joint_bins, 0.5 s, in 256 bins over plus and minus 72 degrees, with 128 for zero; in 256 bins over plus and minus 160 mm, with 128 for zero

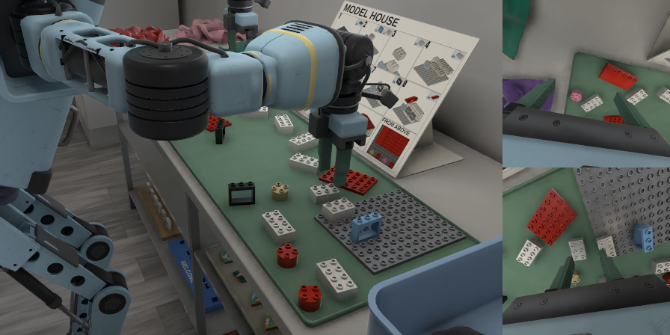R joints 117 78 -93 97 90 -87 24, 464 -502 73, 0 0 -100, -10 -99 0, 46. L joints 129 19 -104 81 103 -82 60, 560 84 112, 0 0 -100, 0 -100 0, 110. Torso joints 404. Base. Camera 21 -1085 490, 38 78 -50, 90 -44 0

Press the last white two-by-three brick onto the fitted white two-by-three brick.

134 126 117 131 128 133 137 108 128 128 128 128 128 128 128 255 127 128 128 128
